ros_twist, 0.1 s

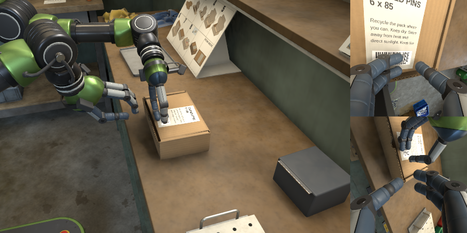R 468 -85 151, 75 16 -64, 66 -13 74, 16, tips 0 -17 146, 12 16 146, -12 16 147. L 563 -38 84, 4 -40 -91, 0 -92 40, 19, tips 0 19 146, 12 -17 146, -12 -17 146. Base. Camera 436 -661 554, 20 78 -60, 97 -25 0

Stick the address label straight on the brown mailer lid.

right_twist: {linear: {x: 0.000, y: 0.000, z: 0.000}, angular: {x: 0.00, y: 0.00, z: 0.00}}
right_gripper: {position: 0.016}
right_thumb: {thumb_x: 0.000, thumb_y: 0.000, thumb_z: 0.000}
right_index: {index_x: 0.000, index_y: 0.000, index_z: 0.000}
right_middle: {middle_x: 0.000, middle_y: 0.000, middle_z: 0.000}
left_twist: {linear: {x: 0.000, y: 0.000, z: 0.000}, angular: {x: 0.00, y: 0.00, z: 0.00}}
left_gripper: {position: 0.033}
left_thumb: {thumb_x: 0.000, thumb_y: 0.000, thumb_z: 0.000}
left_index: {index_x: 0.000, index_y: 0.000, index_z: 0.000}
left_middle: {middle_x: 0.000, middle_y: 0.000, middle_z: 0.000}
cmd_vel: {linear: {x: 0.000, y: 0.000}, angular: {z: 0.00}}
